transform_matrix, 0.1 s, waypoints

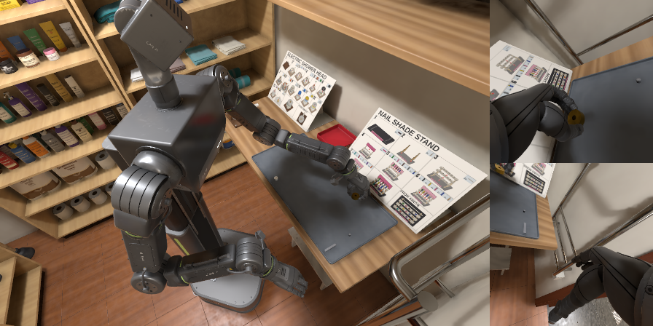R 381 -200 137, 0 0 -100, 100 0 0, 81, tips 13 -10 103, 18 89 104, 3 90 105, -11 90 102, -24 88 86. L 591 190 77, 1 0 -100, -99 16 -1, 23, tips 13 -22 104, 20 -57 105, 5 -58 105, -8 -36 48, -19 -35 44. Base. Camera 399 -407 925, -26 60 -75, 96 27 -11
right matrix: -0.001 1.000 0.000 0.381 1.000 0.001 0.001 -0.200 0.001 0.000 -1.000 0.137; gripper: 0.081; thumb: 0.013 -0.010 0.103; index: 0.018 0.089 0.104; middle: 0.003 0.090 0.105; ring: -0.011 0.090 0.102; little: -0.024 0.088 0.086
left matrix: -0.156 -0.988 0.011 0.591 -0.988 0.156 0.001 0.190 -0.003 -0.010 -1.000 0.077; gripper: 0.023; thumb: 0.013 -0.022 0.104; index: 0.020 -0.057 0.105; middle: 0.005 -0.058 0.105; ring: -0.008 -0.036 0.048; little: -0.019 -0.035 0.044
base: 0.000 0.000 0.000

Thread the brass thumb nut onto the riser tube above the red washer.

right matrix: -0.001 1.000 0.002 0.381 1.000 0.001 0.000 -0.200 0.000 0.002 -1.000 0.137
left matrix: -0.087 -0.996 0.002 0.508 -0.996 0.087 -0.002 0.304 0.002 -0.002 -1.000 0.112; gripper: 0.009; thumb: 0.013 -0.030 0.103; index: 0.020 -0.054 0.104; middle: 0.005 -0.054 0.104; ring: -0.008 -0.036 0.047; little: -0.018 -0.034 0.044
